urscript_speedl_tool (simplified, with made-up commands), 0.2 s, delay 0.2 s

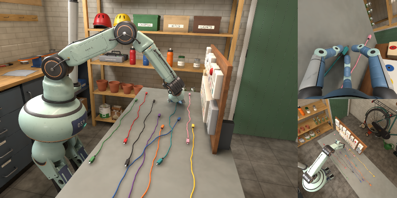R 192 452 1159, 19 62 76, 92 -38 8, 25, tips 0 -20 147, 18 10 146, -18 10 146. Base. Camera 477, 1 36 93, 100 -3 0

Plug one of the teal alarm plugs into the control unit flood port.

speedl(in_tool([-0.007, -0.003, 0.009, 0.00, 0.00, 0.00]), a=5)
rq_move(209)
set_thumb([0.000, 0.000, 0.000])
set_index([0.000, 0.000, 0.000])
set_middle([0.000, 0.000, 0.000])
set_base([0.000, 0.000, 0.00])
